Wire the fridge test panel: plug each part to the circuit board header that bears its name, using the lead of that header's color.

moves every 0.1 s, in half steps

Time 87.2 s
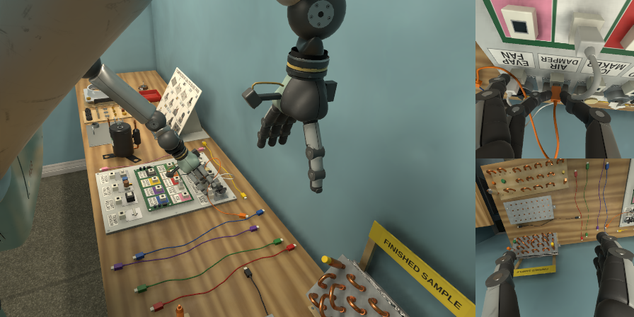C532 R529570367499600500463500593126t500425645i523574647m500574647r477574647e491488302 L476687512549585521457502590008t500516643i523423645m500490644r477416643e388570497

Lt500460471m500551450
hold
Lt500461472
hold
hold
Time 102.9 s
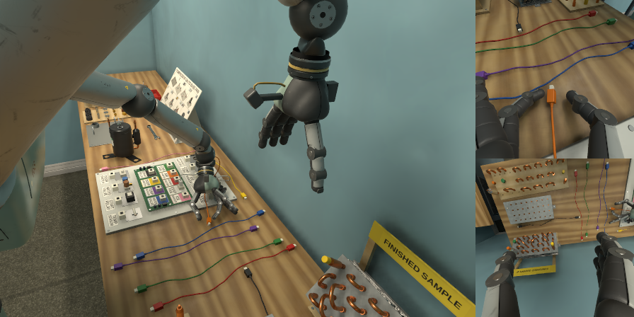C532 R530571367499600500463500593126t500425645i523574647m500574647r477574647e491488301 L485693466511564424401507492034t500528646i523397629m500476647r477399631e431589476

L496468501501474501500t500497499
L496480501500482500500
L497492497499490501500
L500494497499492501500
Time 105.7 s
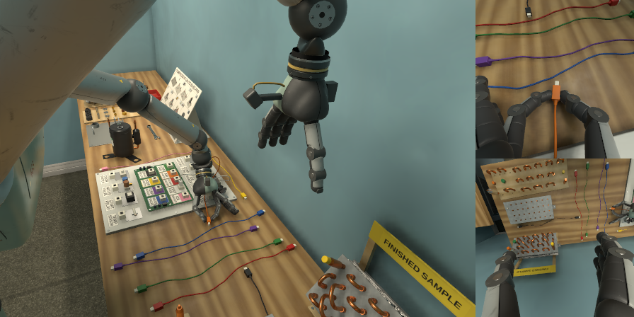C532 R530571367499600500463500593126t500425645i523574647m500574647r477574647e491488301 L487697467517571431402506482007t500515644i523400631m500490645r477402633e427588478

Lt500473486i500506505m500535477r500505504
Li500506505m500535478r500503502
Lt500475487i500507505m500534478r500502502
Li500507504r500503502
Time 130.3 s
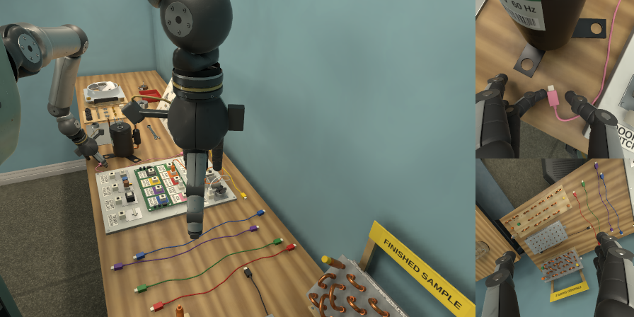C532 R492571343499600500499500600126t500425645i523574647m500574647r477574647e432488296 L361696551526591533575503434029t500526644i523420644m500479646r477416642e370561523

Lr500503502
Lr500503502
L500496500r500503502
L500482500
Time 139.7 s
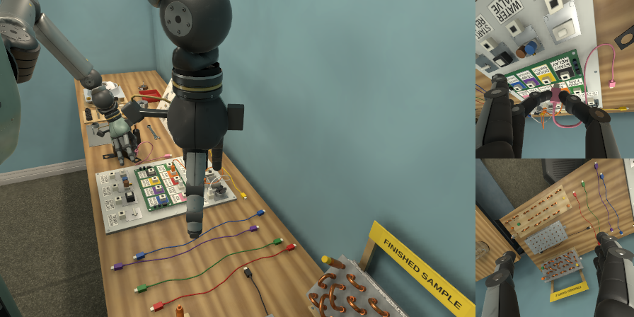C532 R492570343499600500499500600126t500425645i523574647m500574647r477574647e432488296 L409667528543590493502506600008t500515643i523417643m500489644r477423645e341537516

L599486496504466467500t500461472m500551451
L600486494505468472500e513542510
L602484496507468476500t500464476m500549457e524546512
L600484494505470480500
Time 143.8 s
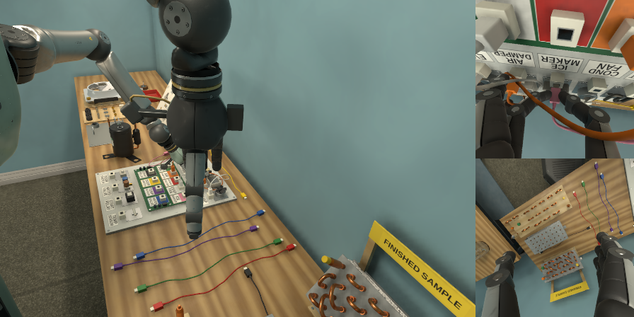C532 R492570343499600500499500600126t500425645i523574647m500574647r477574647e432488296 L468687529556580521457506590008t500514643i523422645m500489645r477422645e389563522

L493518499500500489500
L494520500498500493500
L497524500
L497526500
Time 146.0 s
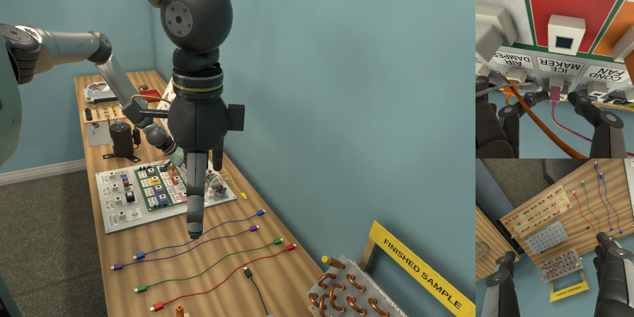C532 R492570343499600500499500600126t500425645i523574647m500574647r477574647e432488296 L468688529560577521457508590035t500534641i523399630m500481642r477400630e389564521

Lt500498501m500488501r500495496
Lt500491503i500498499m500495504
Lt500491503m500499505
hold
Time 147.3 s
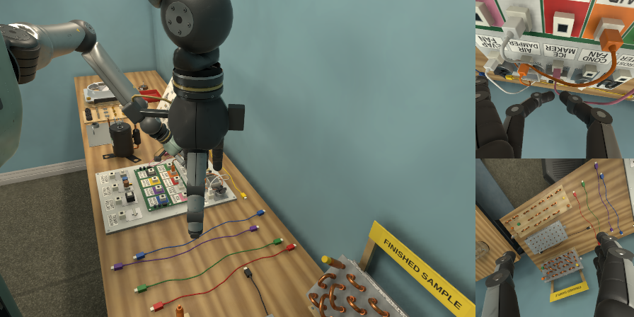C532 R492571343499600500499500600126t500425645i523574647m500574647r477574647e432488296 L464676528559578521458508590006t500517642i523400631m500492642r477399630e374555524

L476454513492542520500
L478472523492550526500r500499499
L479480527495554528500r500498498
L479486527498554528500
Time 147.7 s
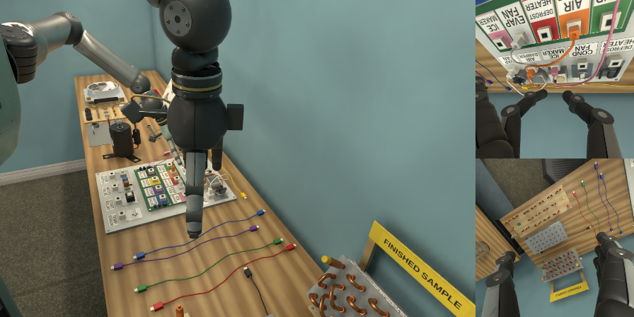C532 R492571343499600500499500600126t500425645i523574647m500574647r477574647e432488296 L458666532548588497491508599023t500522645i523397629m500480646r477399631e367551524

L479490527500554528500
L478490529503552528500
L478492529506552528500
L479494530509552528500
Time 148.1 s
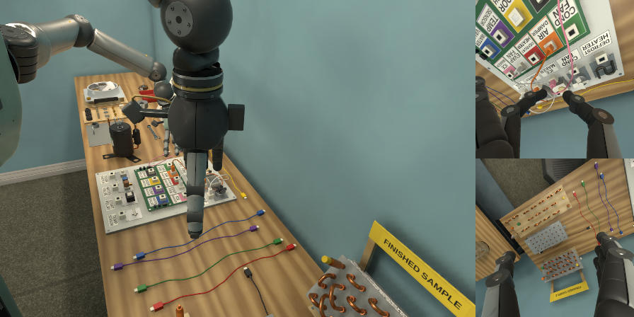C532 R492571343499600500499500600126t500425645i523574647m500574647r477574647e432488296 L454665537528595485523508597024t500522645i523397629m500480646r477399631e376554524

L481498529510552527500
L481500529515552525500
L478502529517554525500
L478502529520552522500
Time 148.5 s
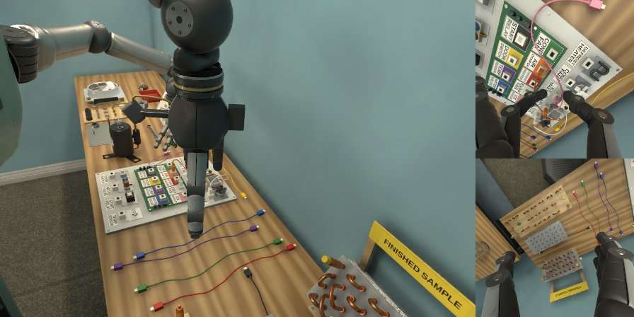C532 R492571343499600500499500600126t500425645i523574647m500574647r477574647e432488296 L449664544503599487557509582024t500522645i523397629m500480646r477399631e390557522

L476504530522552521500e548502488
L475506529524552518500
L476504530526554517500
L474508527526554514500
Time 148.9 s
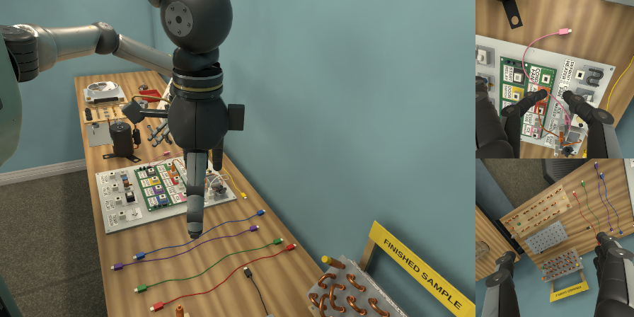C532 R492571343499600500499500600126t500425645i523574647m500574647r477574647e432488296 L443666552485599508586509551024t500522645i523397629m500480646r477399631e395557521

L476508527527552510500
L474508527528552508500
L474510527528552505500
L474512527530552501500
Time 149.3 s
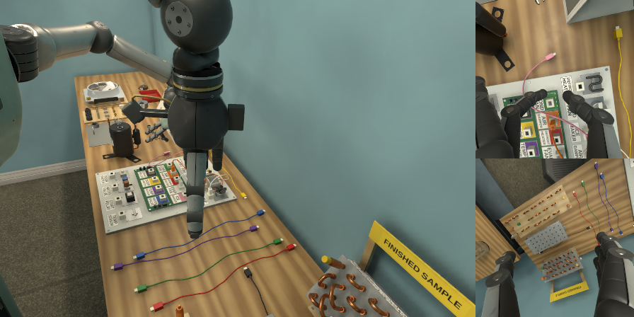C532 R492571343499600500499500600126t500425645i523574647m500574647r477574647e432488296 L438668559486593533598509515024t500522645i523397629m500480646r477399631e389557522

L474514527530552498500
L472516529530552495500
L474518527527552493500
L472522526527552490500
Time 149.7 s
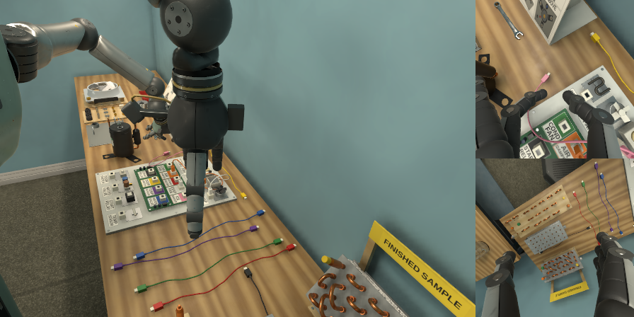C532 R492570343499600500499500600126t500425645i523574647m500574647r477574647e432488296 L433672566505584554597508478024t500522645i523397629m500480646r477399631e377555524

L472524526527552487500
L475526526525552485500
L476530524522550483500
L479530522520544483500
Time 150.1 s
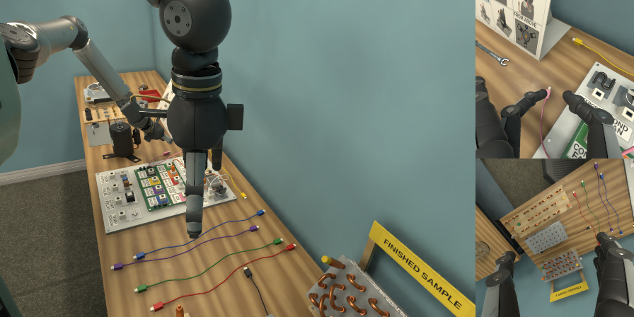C532 R492570343499600500499500600126t500425645i523574647m500574647r477574647e432488296 L429678572534572561583507445024t500522645i523397629m500480646r477399631e371554524

L485530516514536486500
L492528509508522491500
L496522501504510496500
L497514500501504496500
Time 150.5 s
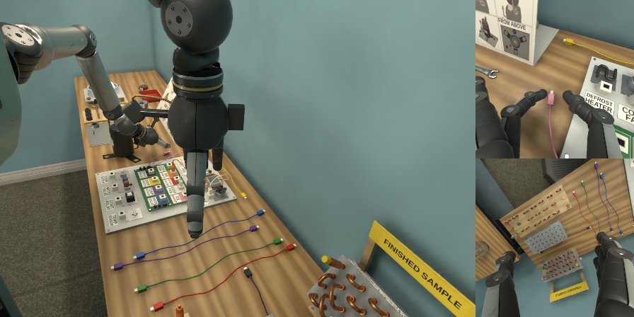C532 R492571343499600500499500600126t500425645i523574647m500574647r477574647e432488296 L427683574549565558572507431024t500522645i523397629m500480646r477399631e377561523

L496508499
L497504497
hold
Le493504499
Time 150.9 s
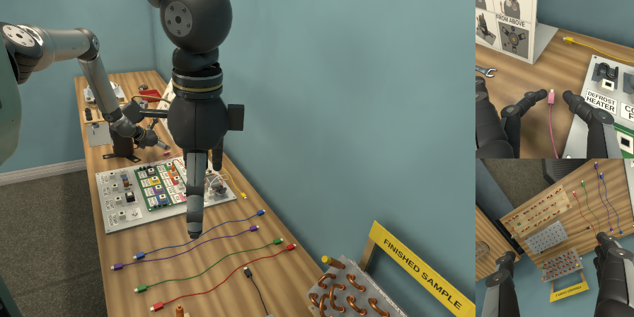C532 R492571343499600500499500600126t500425645i523574647m500574647r477574647e432488296 L427685574550564558572506431024t500522645i523397629m500480646r477399631e378563523

hold
hold
hold
hold
hold
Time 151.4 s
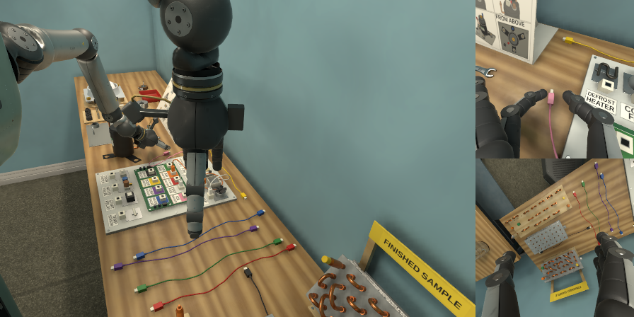C532 R492571343499600500499500600126t500425645i523574647m500574647r477574647e432488296 L427685574550564558572506431024t500522645i523397629m500480646r477399631e377563523

L494512503t500503500m500496500
L492528506
L492536506t500503500
L492536506503498500500
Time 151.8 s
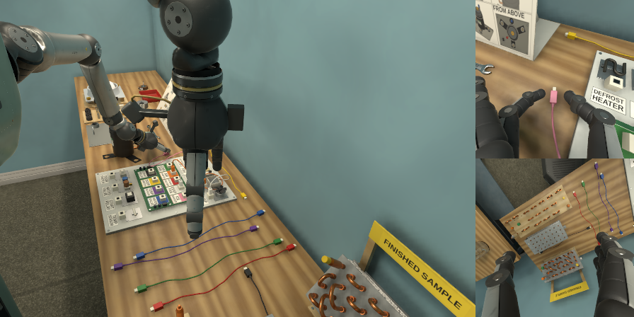C532 R492571343499600500499500600126t500425645i523574647m500574647r477574647e432488296 L426690576550564558572506431030t500525645i523397629m500477646r477399631e380568522

L493530502
L496524499
L496518499
L497514497
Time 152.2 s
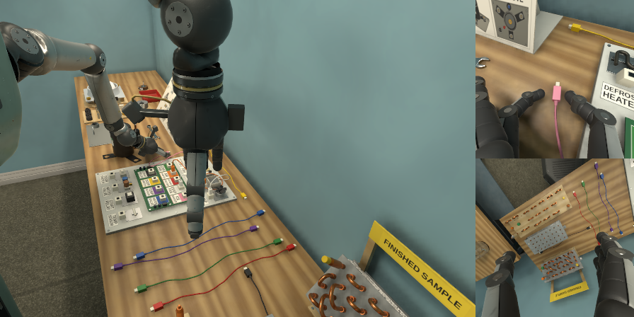C532 R492571343499600500499500600126t500425645i523574647m500574647r477574647e432488296 L425696576550563559572506431031t500525645i523397629m500476646r477399631e383574520

L497508497
L497508497499500501500
Lt500501501
Lr500498498
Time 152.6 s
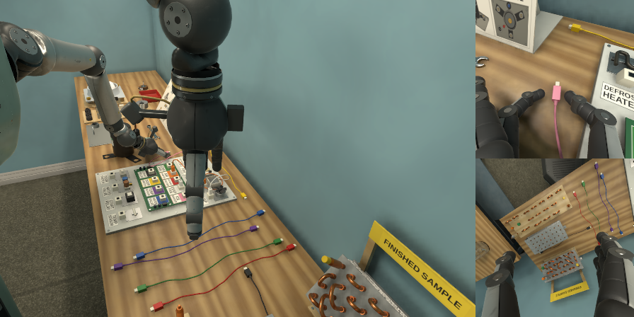C532 R492571343499600500499500600126t500425645i523574647m500574647r477574647e432488296 L426696576551563559573505432031t500525644i523397629m500476646r477399631e383575519

Lt500500501m500501500
L497504497t500496500m500505500
L497502497t500493500m500508500
Lt500489500m500511500
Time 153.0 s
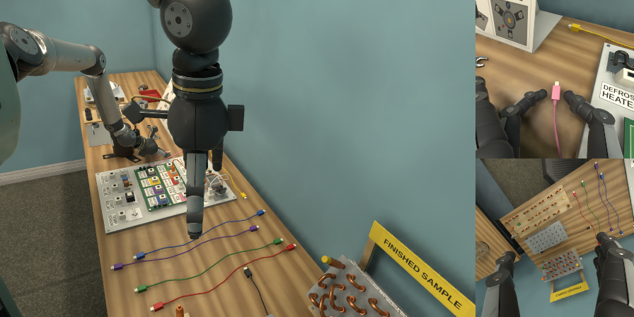C532 R492571343499600500499500600126t500425645i523574647m500574647r477574647e432488296 L426696576551563559573505431023t500523645i523397629m500481647r477399631e383575520

Lt500495499i500501501m500507498r500499499
Lt500479492i500505504m500528486r500501501
Lt500465480i500506505m500545466r500503503
Lt500458470i500506505m500550452r500506505
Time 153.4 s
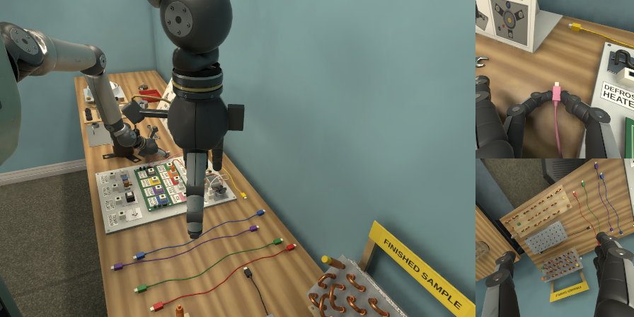C532 R492571343499600500499500600126t500425645i523574647m500574647r477574647e432488296 L425696576550563559573506431006t500516643i523401632m500491643r477400632e383575520

Lt500460471i500506505r500508506
Li500506505m500549453r500508506
L499500499t500462472i500507505
Li500507504
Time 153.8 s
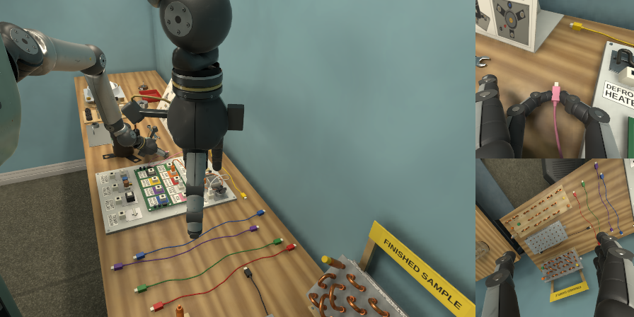C532 R492570343499600500499500600126t500425645i523574647m500574647r477574647e432488296 L425696577549564559573507432005t500514643i523408638m500491643r477403634e383575520

hold
Li500505503r500506505
Li500507504
L501496496
L503476494
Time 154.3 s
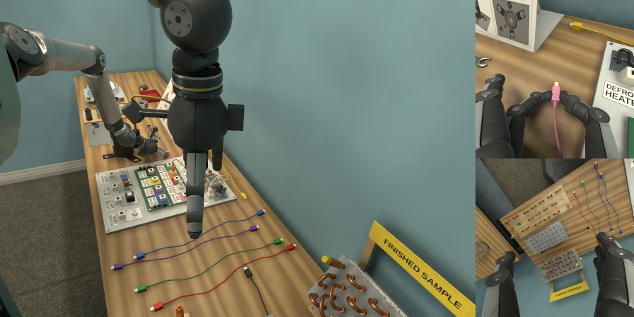C532 R492571343499600500499500600126t500425645i523574647m500574647r477574647e432488296 L425696577549564559573507432005t500514643i523418643m500491643r477404635e383574520

L506454491497498500500t500462473i500503501r500507505
L508438486492488506500t500464475m500548457r500505503
L511434474485474510500t500468480i500504502m500544465r500505503
L515440467482462513500t500472484i500507503m500539472r500507504
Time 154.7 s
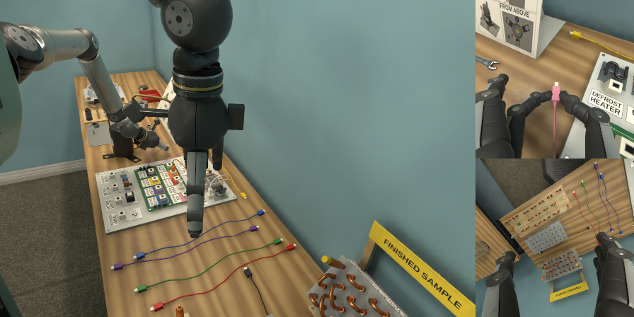C532 R492570343499600500499500600126t500425645i523574647m500574647r477574647e432488296 L426686574541569560579506439005t500514643i523421645m500491643r477412640e377560523

L518450467482456513500t500476488i500506502m500534478r500507504
L518458470480452512500t500472484i500502501m500539472
L517464471479450510500t500468480i500499499m500543465
L515466470478448509500t500464476i500497499m500547459r500501500
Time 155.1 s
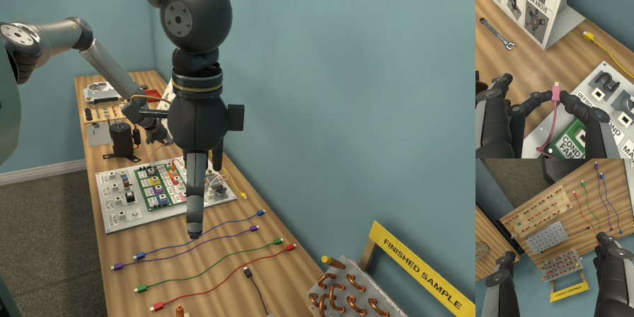C532 R492571343499600500499500600126t500425645i523574647m500574647r477574647e432488296 L430677567514580558595506468006t500514643i523425647m500491643r477418644e375555524

L514470469479448507500t500461472m500549452
L514470469479448505500i500498499
L514474469479450502500r500502501
L514476469479448502500r500503501
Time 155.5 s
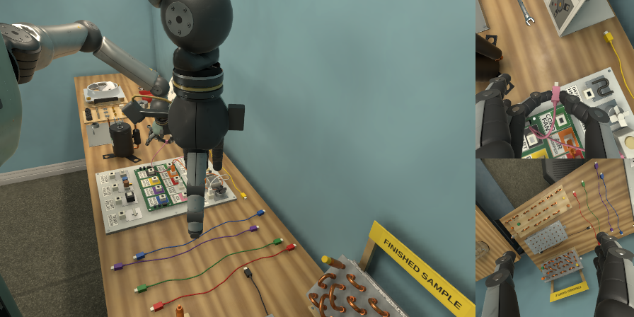C532 R492571343499600500499500600126t500425645i523574647m500574647r477574647e432488296 L433671561493589545600506504005t500514643i523423646m500491643r477419644e382557523

L514480469479448499500
L515482467479448496500t500465476m500547459r500502501
L514482469480450495500t500462472m500550452
L512482467482450493500t500466477i500501501m500546460r500502501
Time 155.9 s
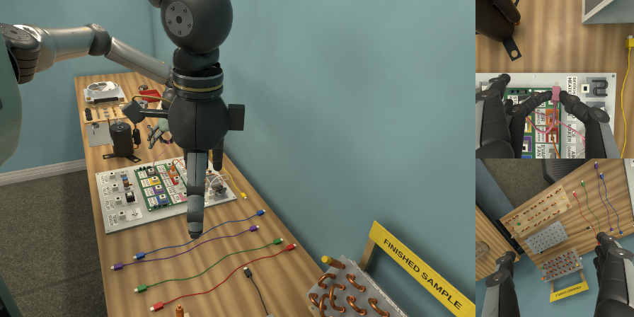C532 R492571343499600500499500600126t500425645i523574647m500574647r477574647e432488296 L436668554481595526591507540005t500514643i523423645m500491643r477422645e389559522

L512482467481450490500t500470482i500506502m500542468r500505502
L511484469483450489500t500475486i500507503m500536476r500505502
L511484469484450488500t500480490i500505502m500530483r500504502
L511486466486450486500i500499500m500529483r500501500
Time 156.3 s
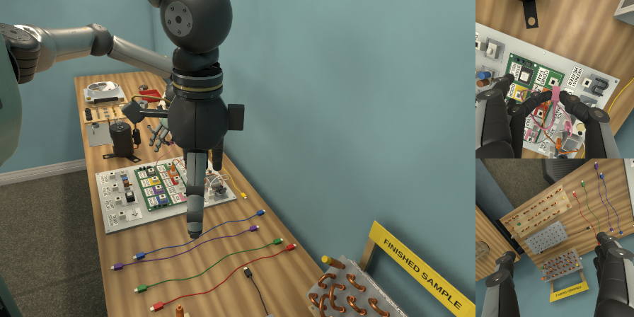C532 R492571343499600500499500600126t500425645i523574647m500574647r477574647e432488296 L439665547483598507571507570006t500514643i523429648m500490644r477427647e390559522

L511488466486450483500i500497499m500530482r500499499
L511490466488450483500i500496498r500497499
L509488467491450483500t500476487i500496498m500536476r500497499
L509490465493450482500t500480490i500498499m500530482
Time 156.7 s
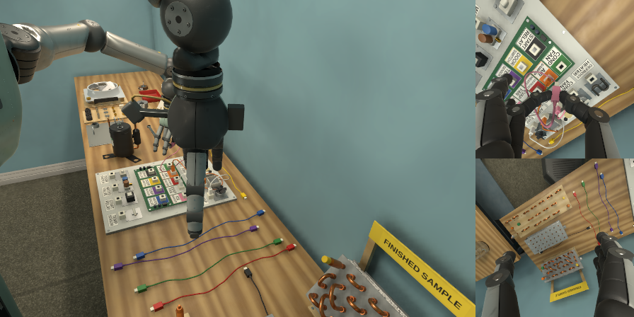C532 R492570343499600500499500600126t500425645i523574647m500574647r477574647e432488296 L442663540494600496545507589006t500514643i523426647m500490644r477425646e383556523

L508490463494448480500i500498499
L511492463495450479500t500476487m500535476r500499499
L511492463497450480500t500480491m500530482
L511494463500450480500t500476487m500535476
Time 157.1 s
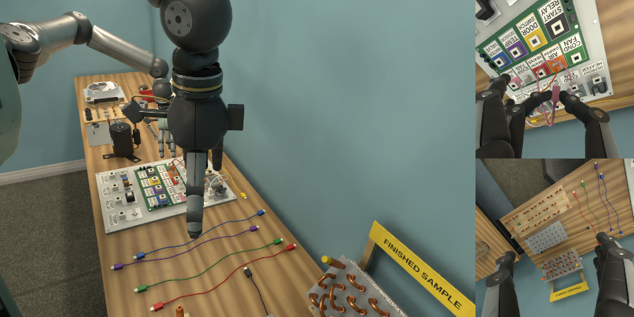C532 R492570343499600500499500600126t500425645i523574647m500574647r477574647e432488296 L445662532513599494505506600006t500514643i523423645m500490644r477424646e374550524

L509494462503450480500t500481491i500501501m500529483r500501500
L511496460503448480500t500480490m500530482r500500501e470492499
L509496462504448482500e477498500
L512496462505448483500i500499500r500499500
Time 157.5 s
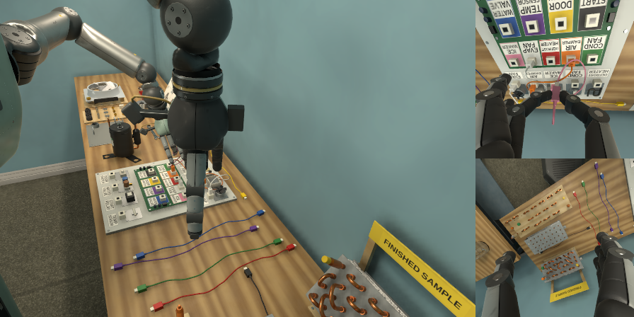C532 R492571343499600500499500600126t500425645i523574647m500574647r477574647e432488296 L448662525526596502472505596006t500514643i523424646m500490644r477423646e367548523

L512498462508450483500t500475487i500499499m500535476
L511502460510450484500t500471484i500499499m500540470r500499499
L514500460511448486500t500468480m500544464
L514502460513448487500t500465476m500548457
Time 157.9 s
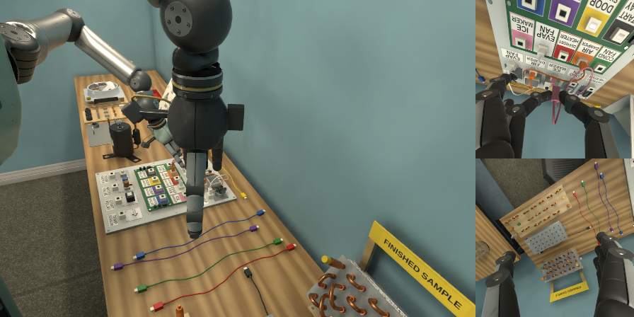C532 R492571343499600500499500600126t500425645i523574647m500574647r477574647e432488296 L452662517534591523435505576006t500514643i523423645m500490644r477423645e370550524

L514504460513448490500t500462472m500550450
L514506460514448491500
L514506463515450493500
L511504469514456494500t500463473
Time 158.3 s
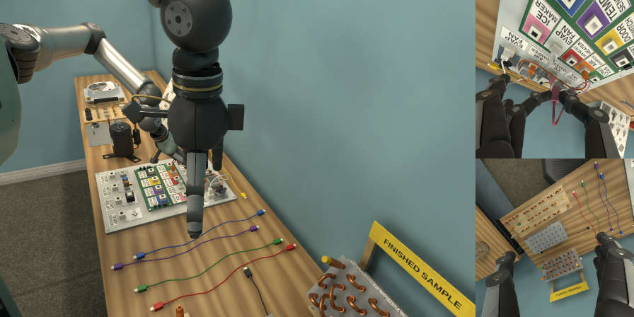C532 R492571343499600500499500600126t500425645i523574647m500574647r477574647e432488296 L455663509528586544412504548005t500513643i523423645m500490644r477422645e388560522

L511504474511464497500
L508506474510468498500e611526457
L505510472507470501500e628488449
L505502480508472500500e628458443
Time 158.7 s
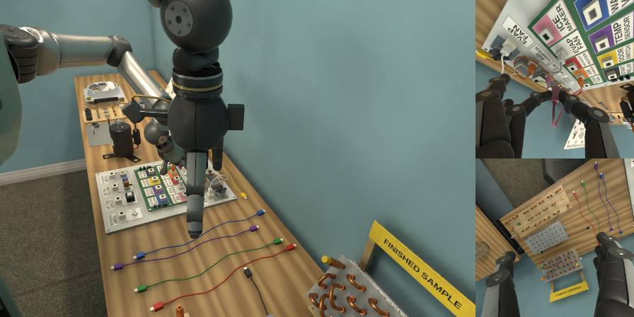C532 R492571343499600500499500600126t500425645i523574647m500574647r477574647e432488296 L457665504520582554404504528005t500513643i523423645m500490644r477422645e411565514

L505498489510474501500e608460443
L504500490508476500500e585474444
L504504484507474501500t500464475m500549453r500501500e578484439
L507510476507466501500t500468480i500503501m500546461r500504501e587488422
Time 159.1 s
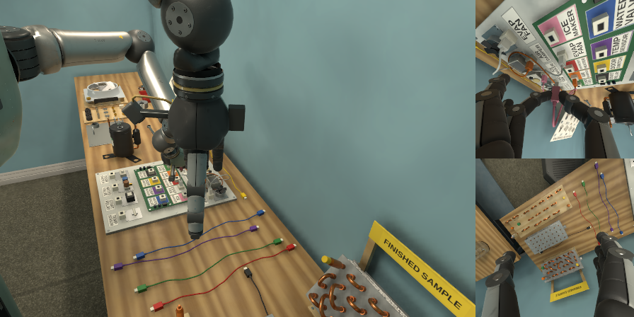C532 R492571343499600500499500600126t500425645i523574647m500574647r477574647e432488296 L459665501508578562400504508005t500513643i523423645m500490644r477423645e431558502

L511514469507454501500t500473484i500507503m500541469r500507503e589498405
L518518464506446503500t500478489m500535477r500506503e574514410
L518524462501446501500t500477488i500502501m500536476r500502501e553524426
L514534466500460500500i500498499m500537475r500498499
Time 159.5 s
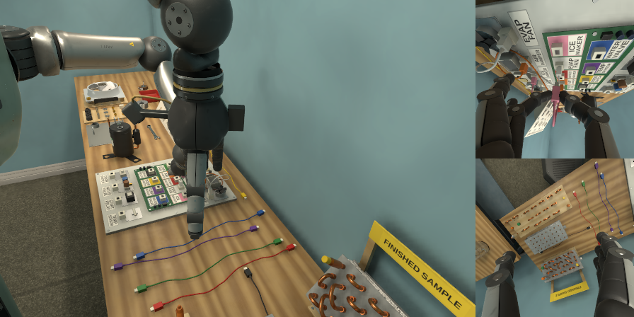C532 R492571343499600500499500600126t500425645i523574647m500574647r477574647e432488296 L462670494483576563404503471006t500514643i523429648m500490644r477429648e446559484

L509540470500474500500t500480490i500497499m500531480
L504538479499486501500t500483492i500497499m500527484r500497499
L501530490i500497499r500497499
L500520497i500497499r500497499
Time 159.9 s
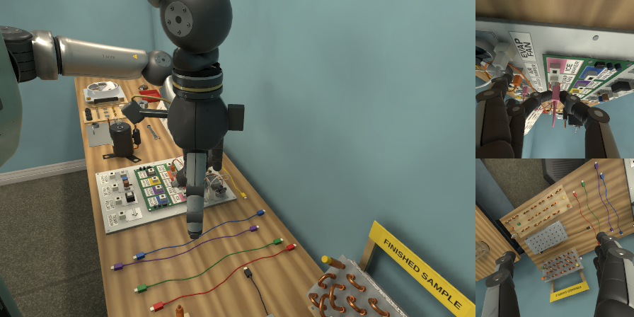C532 R492570343499600500499500600126t500425645i523574647m500574647r477574647e432488296 L464678490475576560409502459006t500515643i523425646m500490644r477425646e449567477

L500510497
L497504497
L499502499
hold
